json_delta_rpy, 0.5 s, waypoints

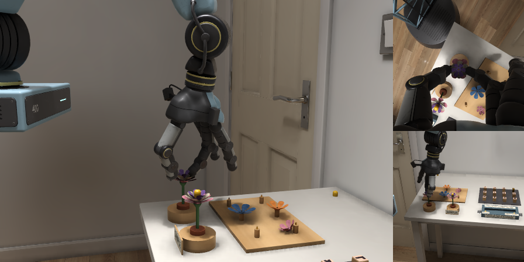R 485 -86 112, -17 15 -97, 80 60 -5, 31, tips 0 -29 175, 30 115 165, 0 26 177, -30 115 165. Camera 468 -882 329, 5 98 -17, 100 -6 0

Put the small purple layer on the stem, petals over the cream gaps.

{"arm": {"position": {"x": 0.1, "y": 0.9, "z": -1.2}, "rotation": {"roll": 0.0, "pitch": 0.0, "yaw": 2.9}, "grip": 0.19, "thumb": {"thumb_x": 0.0, "thumb_y": 1.4, "thumb_z": -0.4}, "index": {"index_x": 0.0, "index_y": 0.8, "index_z": -0.8}, "middle": {"middle_x": 0.0, "middle_y": -1.0, "middle_z": -0.5}, "ring": {"ring_x": 0.0, "ring_y": -0.3, "ring_z": 0.2}}}
